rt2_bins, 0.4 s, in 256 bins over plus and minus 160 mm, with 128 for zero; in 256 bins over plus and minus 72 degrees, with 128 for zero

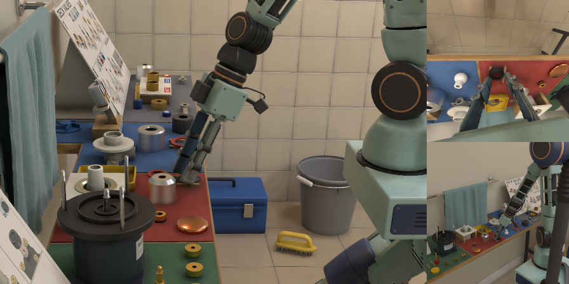R 425 -38 32, 40 13 -91, -30 95 0, 38. Base. Camera 466 1103 521, -7 -93 -36, -100 7 3

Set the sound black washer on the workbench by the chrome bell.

0 128 128 128 128 128 128 153 128 128 128
